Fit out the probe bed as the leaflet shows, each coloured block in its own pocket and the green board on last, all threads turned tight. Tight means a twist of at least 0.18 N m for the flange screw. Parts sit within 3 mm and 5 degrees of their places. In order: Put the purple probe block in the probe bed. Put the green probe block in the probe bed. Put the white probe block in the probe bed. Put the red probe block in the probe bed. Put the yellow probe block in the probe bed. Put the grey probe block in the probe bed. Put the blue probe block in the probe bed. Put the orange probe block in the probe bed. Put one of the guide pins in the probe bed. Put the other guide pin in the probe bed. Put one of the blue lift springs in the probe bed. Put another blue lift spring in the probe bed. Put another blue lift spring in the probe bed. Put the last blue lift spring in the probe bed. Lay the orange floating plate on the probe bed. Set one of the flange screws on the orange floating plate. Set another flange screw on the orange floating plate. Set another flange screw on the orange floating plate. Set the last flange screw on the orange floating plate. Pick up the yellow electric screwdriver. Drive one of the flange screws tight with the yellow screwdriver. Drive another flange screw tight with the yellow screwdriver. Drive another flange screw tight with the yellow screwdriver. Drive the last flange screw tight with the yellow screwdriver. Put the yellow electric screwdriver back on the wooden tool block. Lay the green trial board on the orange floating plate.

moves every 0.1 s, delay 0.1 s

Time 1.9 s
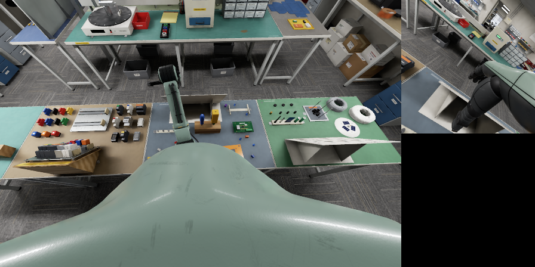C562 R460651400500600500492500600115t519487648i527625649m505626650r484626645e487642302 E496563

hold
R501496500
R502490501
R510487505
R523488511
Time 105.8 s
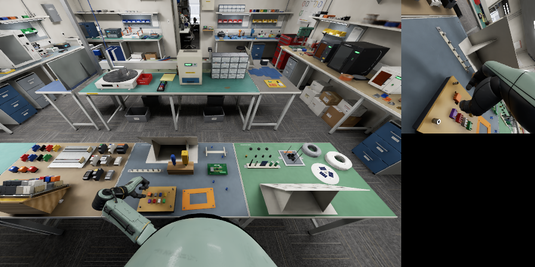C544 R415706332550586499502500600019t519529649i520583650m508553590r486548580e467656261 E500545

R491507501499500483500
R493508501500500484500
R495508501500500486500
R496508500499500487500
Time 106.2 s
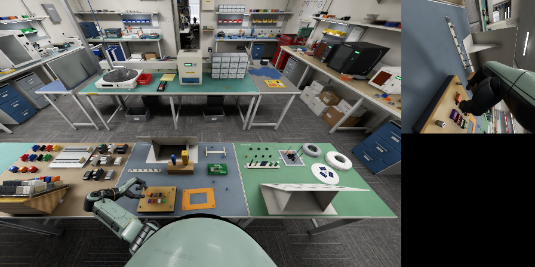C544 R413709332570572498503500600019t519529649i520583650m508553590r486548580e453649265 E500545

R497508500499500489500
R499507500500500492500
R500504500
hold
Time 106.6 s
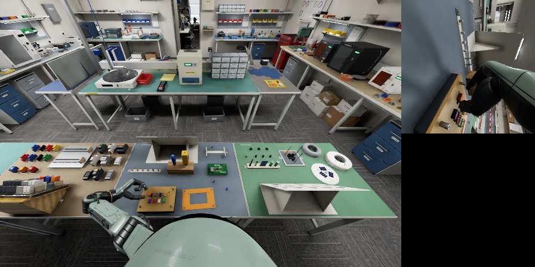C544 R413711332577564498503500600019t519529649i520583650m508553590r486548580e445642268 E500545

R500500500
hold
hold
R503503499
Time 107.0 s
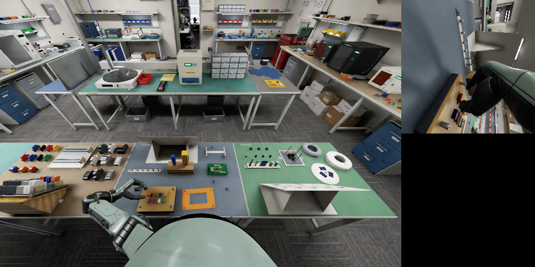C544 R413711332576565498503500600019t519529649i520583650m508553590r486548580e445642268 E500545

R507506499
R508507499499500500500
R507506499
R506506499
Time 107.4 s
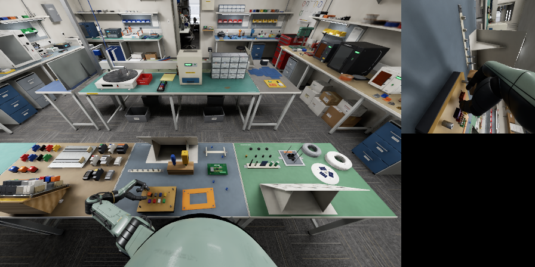C544 R416714331576564498503501600019t519529649i520583650m508553590r486548580e447644268 E500545

R504505499
hold
R500501500
hold
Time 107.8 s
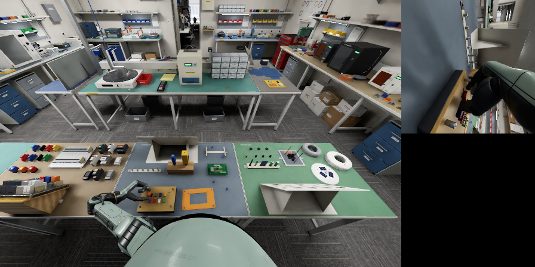C544 R417715331576564498503501600019t519529649i520583650m508553590r486548580e448644268 E500545

hold
Rt500503500i499499500
Rt500506500i500495500
hold
Rt500505500i500495500
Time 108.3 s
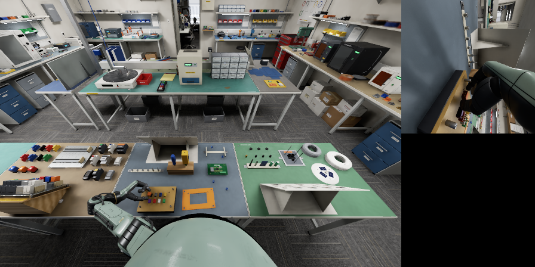C544 R417715331576564498503501600012t519535649i520579650m508553589r486548580e448644268 E500545

Rt500504500i500499500
Rt500504500i500501500
Rt500502499i500496499
Rt500505498i501491498m500500497r500500497
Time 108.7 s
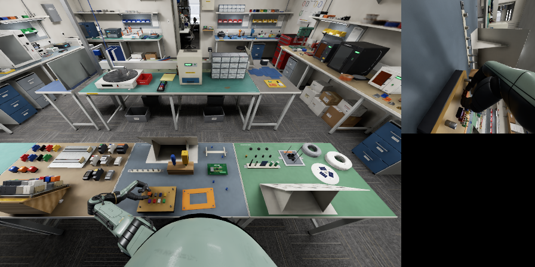C544 R417715331576564498503501600008t519538649i520579650m508553590r486548580e448644268 E500545

Rt500500499i500499500m501500500r500500501
Rt500504499i500497499m500500499r500500499
Rt501507499i501494499m500500496r500501497
Ri501493498m500500496r500500496
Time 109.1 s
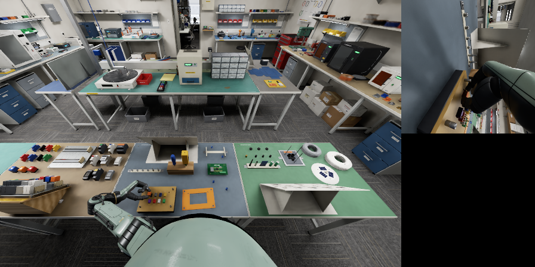C544 R417715331576564498503500600006t520540648i521577650m508553586r486549577e448644268 E500545

Rt501505499i501494499m500500496r500500496
Rt501505499m500500496r500500497
Rr500500497
Rt500506498i501493498m500500496r500501497
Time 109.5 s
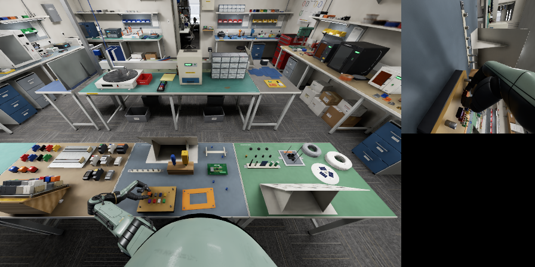C544 R417715331576565498503500600006t520540648i521577650m508553581r486549573e448644268 E500545

R500499499m500500496r500501497
R500496499
R500492500t501505499i501494499m500501497r500501497
R498487500500500505500t500503500i500497500m500501499r500501499
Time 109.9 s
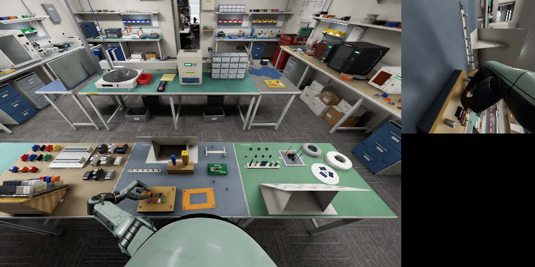C544 R417712331576565498503501600006t520540648i521577650m508553577r486550569e449645267 E500545

R497483500501500510500m500500502r500500501
R493481500501500513500m500499503r500500503
R488483499501500516500t501504499i501495499m500499503
R483487499500500517500t501505499i501494498m500500501r500500501
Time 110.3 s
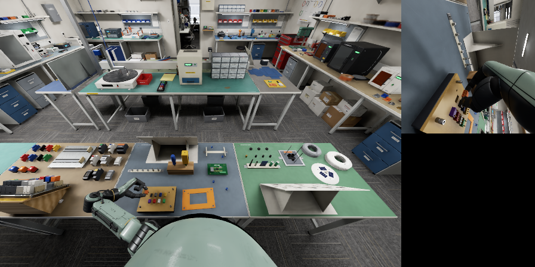C544 R411706331559581499502500600006t519540649i521577650m508553580r486550572e457651264 E500545

R481491499500500517500t501506498r500500499
R480493499501501518500t501505499m500501499r500500498
R480495499501501518500t500503499i500497499r500500499
R480497499501500518500m500500501r500500501
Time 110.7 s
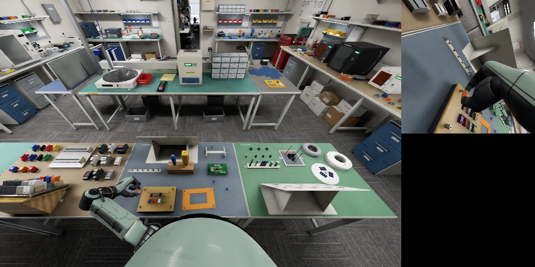C544 R401703330534594499503500600007t520539649i521577650m508554579r486550570e461653262 E500545

R480498499501500518500
R480500499500500518500m500499502r500499502
R480502499500500518500
R481505499501500518500
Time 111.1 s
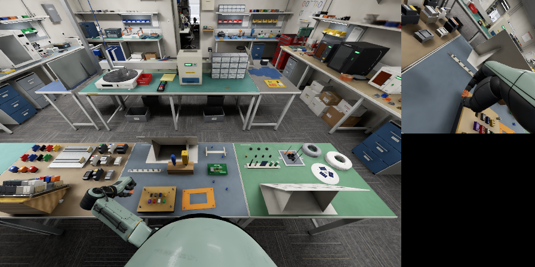C544 R392704330511599499503500600006t519539648i521577650m508552581r486550572e465656261 E500545

R482507498501500518500t501504499i501496499
R483510498501500519500t501505499i501495499m500501499r500501499
R485514499501500519500t501506499i501494499r500501498
R488518500501500519500t501507498m500501498
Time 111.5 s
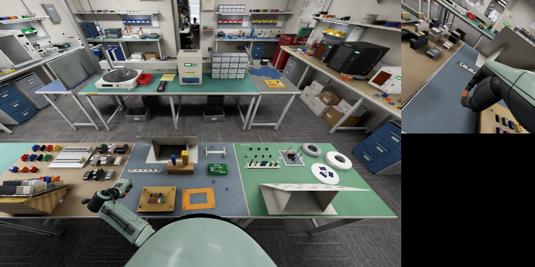C544 R382709329480598500503500600006t520540648i521577650m508553580r486550571e472659258 E500545

R491521500501500518500i501493498m500501497r500501497
R495523499501500518500
R498523499501500518500i501492498m500500497r500501498
R501521499501500514500
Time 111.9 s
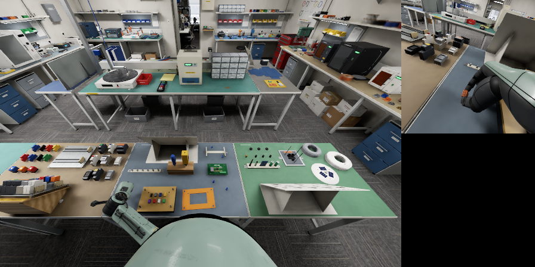C544 R379718329455589501503500600006t520540648i521576650m508554577r486551568e480661255 E500545

R502517500501500509500
R501514500
R500509500t500505499i500496499
R501505500t501503500i500497500m500500502r500499501
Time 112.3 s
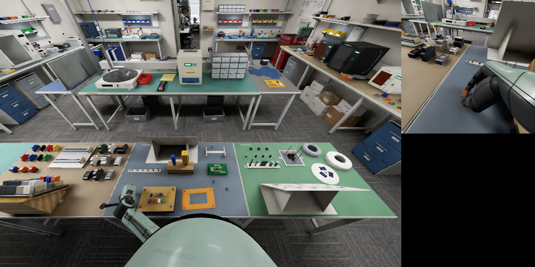C544 R379723329450587501503500600006t520540648i521577650m508554576r486552568e483662254 E500545

Rm500499504r500499503
R502502500m500499504
R501502500m500500504r500499503
R501502500
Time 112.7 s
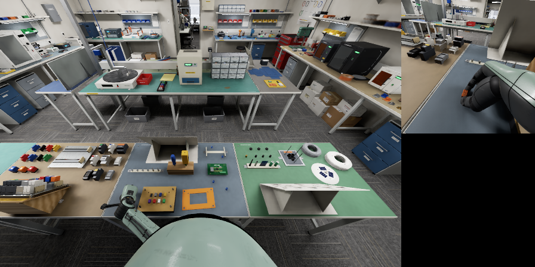C544 R379724329450587502503500600006t520539649i521577650m508553581r486550572e483662254 E500545

R501502500
R501502500
Rt499505498i500495498
Rt499506498i501495498m500500499
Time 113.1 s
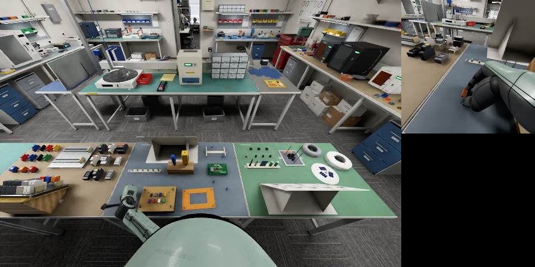C544 R379724329450587502503500600006t521540649i521577650m508553582r486550572e483662254 E500545

Ri501494498m500500498r500501499
R500501500t500507498i501493498m500500497r500501498
Rm500500497r500501497
Rt500506499i501494499
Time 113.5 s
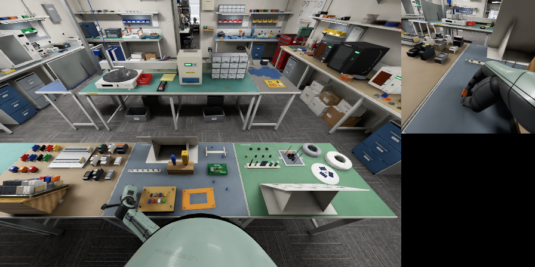C544 R379724329450587502503500600006t521540648i521576650m509553579r486551570e483662254 E500545

Rt500502500i501498500m499500500r500500501
Rt500499500i500501500m500500502
hold
Rt500499500
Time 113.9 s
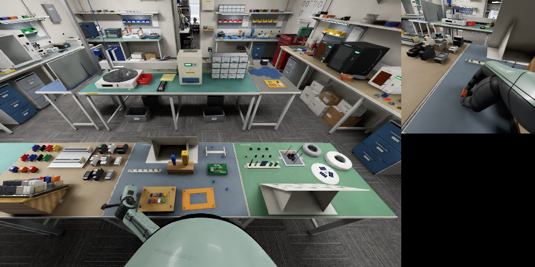C544 R379724329451587501503500600008t521539649i521578650m508553580r486551571e483662254 E500545

Rt500499500i500501500
Rt500497500i500502500
Rt500492500i499506500m500500502r500499502
Rt499489500i498509500r500498505
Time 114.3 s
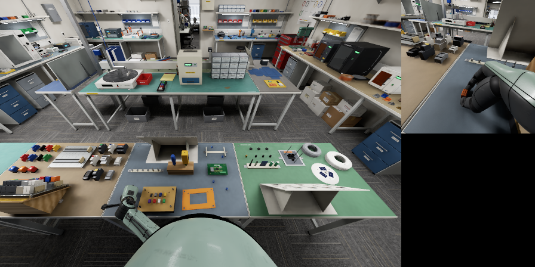C544 R379724329451587501503500600015t521533649i520582650m509553581r486550572e483662254 E500545

Rt499490500i499508500m500500503r500499506
Rm499500507r500499505
Rt500497500i500501500r500499504
Rm499499505
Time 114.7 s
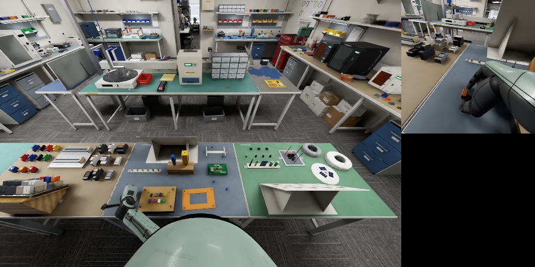C544 R379724329450587501503500600026t519526649i520588650m508553587r486549578e483662254 E500545

Rt500499500m500500502
hold
Rm500500501
hold
R500495500
R500488500
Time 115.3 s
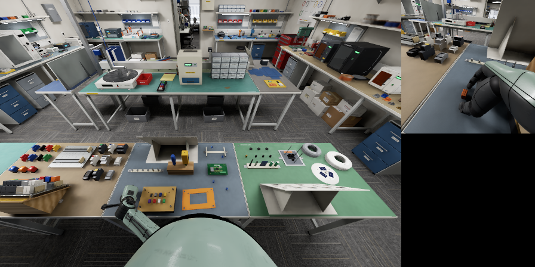C544 R379724329450587502503500600026t520525649i520588650m508552589r486548580e483662253 E500545

R499486500500500494500
R498488500499501486500
R496489500499500482500
R496491500499500481500
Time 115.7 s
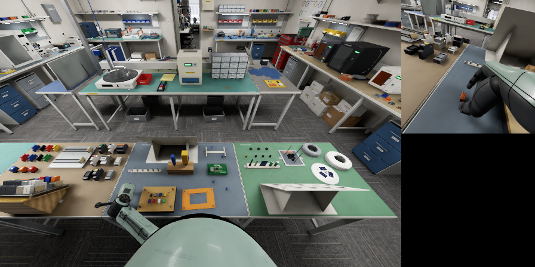C544 R379718329469595501503500600026t520525649i520588650m508552589r486548580e477660256 E500545

R497491500499500481500
R498492499499500481500
R499496499499500483500
R500502498499500486500
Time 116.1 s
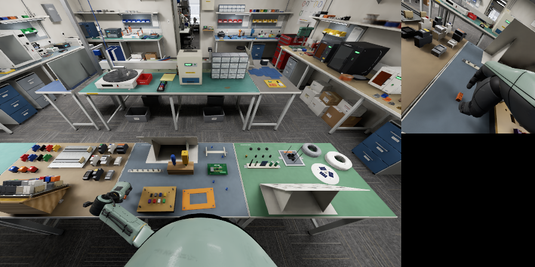C544 R380716329492600500503500600026t520525649i520588650m508552589r486548580e465656260 E500545

R500504499499500492500
R500503500500500497500
hold
hold
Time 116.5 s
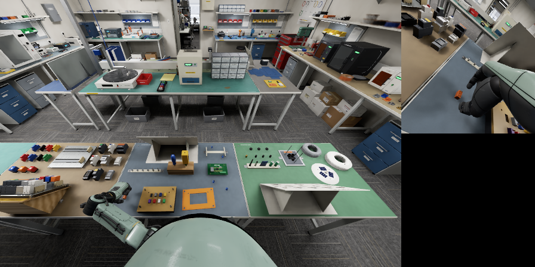C544 R380717328500600500503500600026t520525649i520588650m508552589r486548580e461654261 E500545

R500500500
hold
hold
hold
R497503501t500503500i500497500
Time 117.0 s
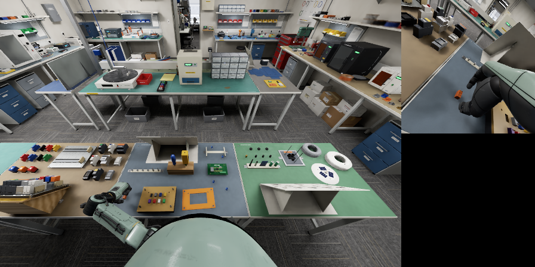C544 R380717328500600500503500600026t520525649i520588650m508552589r486548580e461654261 E500545

R493506503t500506500i500494500
R492508503t500509500i501491500
R494510502t500511500i501489500
R497509501t500503500i500495500
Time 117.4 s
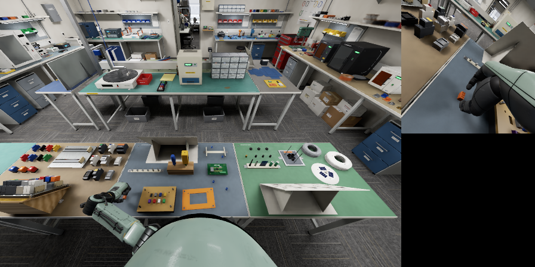C544 R377720329500600500503500600016t520532649i520582650m508552589r486548580e458652263 E500545

R499506501t500503499i500495499m500500499r500500499
R500503500t500499500i500499500m500501500r500501500
Rt500503500i501496500
Rm500500501r500500501
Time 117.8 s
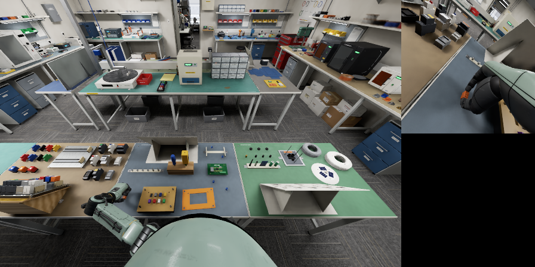C544 R377723330500600500503500600010t520535648i521576650m508552589r486549579e457651263 E500545

R500500499t500501500i500499500
Rt500503499i500497499m500500499r500500499
Rt500507498i500493498m500500496r500500496
R501496500t501509497i501491497
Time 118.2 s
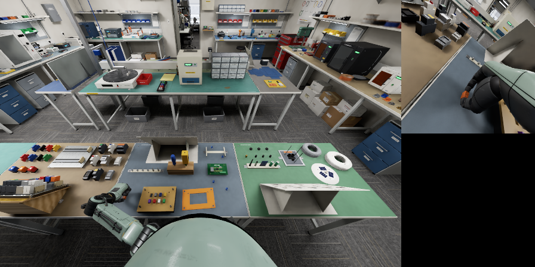C544 R377723329500600500503500600008t520537648i521575650m508553588r486549578e457651263 E500545

R501490500m500500496r500500496
R502483500t501509498i502491498m500500496r500500497
R505477500i501491498m500500496r500500497
R513472500m500500496r500501497
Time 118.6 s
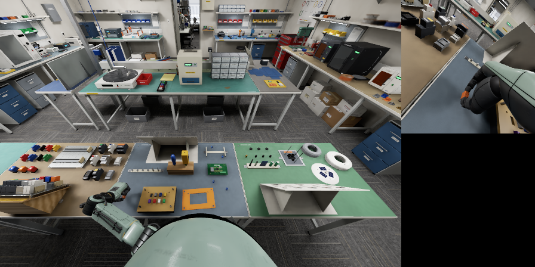C544 R378715329500600500503500600007t520538648i521574650m508553583r486549574e459653262 E500545

R521470500500499500500m500500496r500501497
R533475501
R543481501m500500497r500501497
R548490501m500500497r500501497
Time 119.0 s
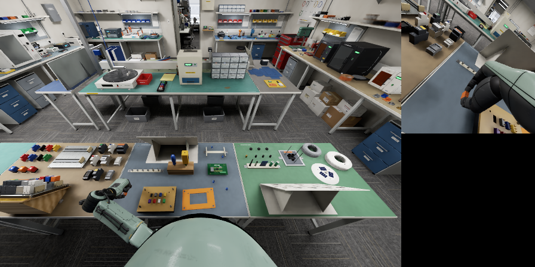C544 R389705330499600501502499600007t520537648i521574650m508553579r486550571e471658259 E500545

R550497501
R551503500m500501498r500501498
R549506501
R541510501501500499500
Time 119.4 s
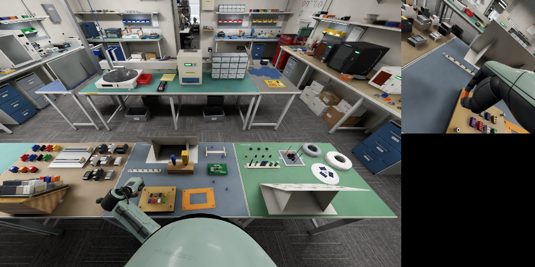C544 R414704330499600500502500600007t520537648i521574650m508554576r486551567e488663252 E500545

R531514500
R518515500
R507513500
R502508500
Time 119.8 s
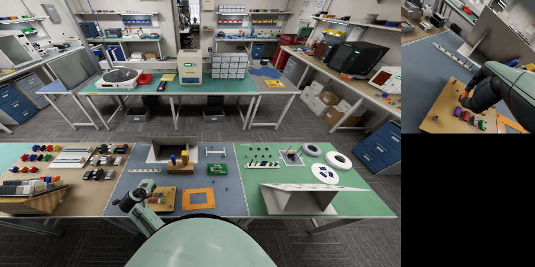C544 R423710330500600501502499600007t520537648i521574650m508554576r486551567e495664248 E500545

R500504500
R500501500
hold
hold
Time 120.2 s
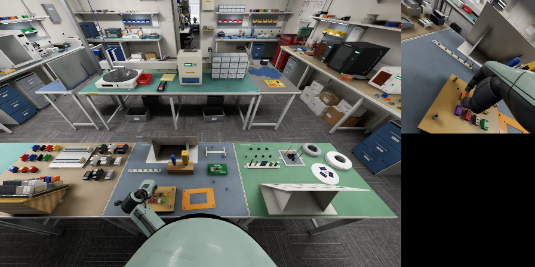C544 R423711330500600501502499600007t520537648i521574650m508554576r486551567e495664248 E500545

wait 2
R500501500500499500500
R499503501501499500500
R499504501
R500505500
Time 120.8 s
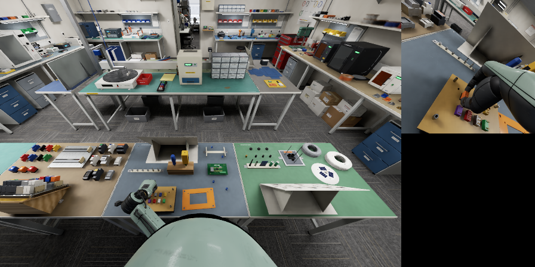C544 R423713331500600502501498600007t520537648i521574650m508554576r486551567e495664248 E500545

R500505500
R500504500
hold
hold
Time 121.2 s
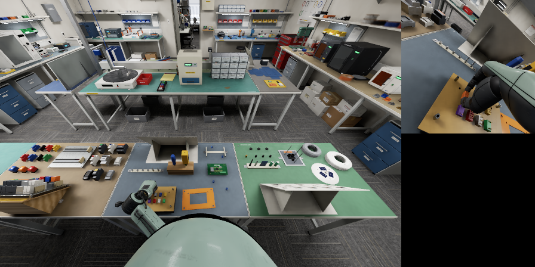C544 R423714331500600502501498600007t520538648i521574650m508554576r486551567e495664248 E500545

Rt501507498i501493498
R500501501t500502499i500498499
Rt500499500i500501500
hold
R500500501t500499500i500501500
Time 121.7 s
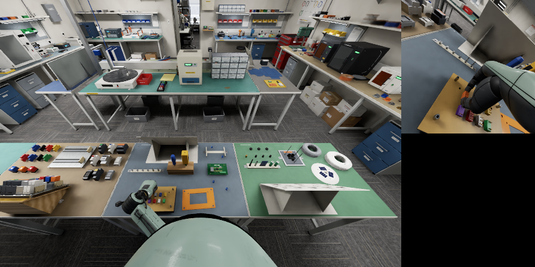C544 R423714331500600502501498600009t519537648i521575650m508554576r486551567e495664248 E500545

Rt500498500i500501500
R500500502t500497500i499503500
R500500503t500493500i499506500m500499503r500499503
R500496503t500492501m500497505r500497507
